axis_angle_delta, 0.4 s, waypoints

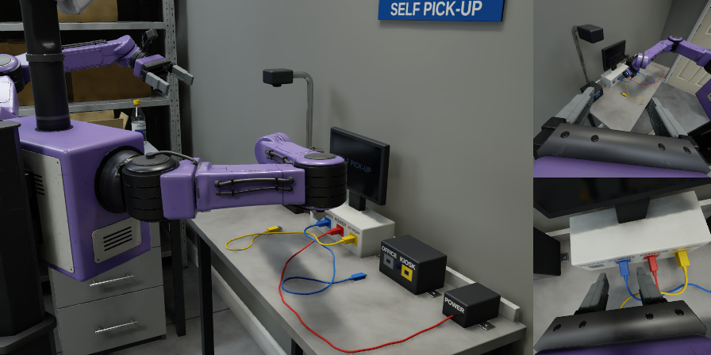R 579 -273 79, 49 -27 -83, -47 -88 0, 50. L 545 162 377, 10 -91 -39, -99 -6 -10, 94. Camera -506 -898 563, 78 55 -30, 58 -81 0

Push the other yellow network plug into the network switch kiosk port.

right position: -3.4 11.3 -1.6; rotation: 0.17 0.04 -0.98 2.8
left position: 0.0 0.1 0.0; rotation: -0.33 0.09 0.94 0.1
